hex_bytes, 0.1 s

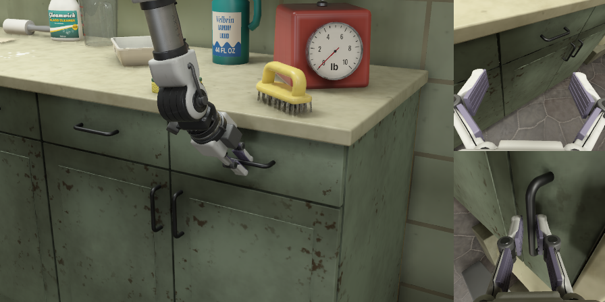R 28 410 1079, 47 71 52, 36 -70 62, 16. L -575 302 1285, 88 34 33, 39 -11 -91, 96. Camera 1136, 0 34 94, 100 0 0

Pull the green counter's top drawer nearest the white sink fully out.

800805801800800800FFF800800800800800800000
